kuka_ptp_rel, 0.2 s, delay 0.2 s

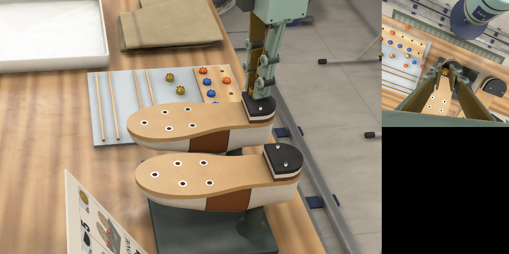R joints 16 5 130 0 45 150, 477 -129 1076, 0 -1 -100, -24 97 -1, 20. Torso joints 45. Base. Camera 818 810 1737, -17 -77 -62, -98 18 5

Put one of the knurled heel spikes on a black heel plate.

PTP_REL {A1 -0.12, A2 0.01, A3 0.07, A4 0.00, A5 -0.08, A6 0.12}
GRIP(34.5)
